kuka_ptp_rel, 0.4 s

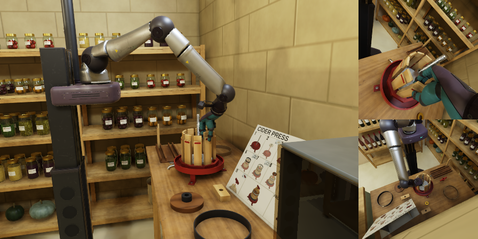R joints 35 74 20 66 8 67 -139, 533 -131 197, 2 0 -100, -32 95 -1, 11, tips 15 32 124, 24 58 125, 7 59 125, -10 41 62, -22 39 57. Torso joints 963. Base. Camera 199 -1204 515, 19 96 -20, 98 -20 -3

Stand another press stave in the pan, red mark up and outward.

PTP_REL {A1 0.01, A2 0.61, A3 -0.04, A4 -0.21, A5 -0.10, A6 -0.34, A7 -0.19}
GRIP(0.0)
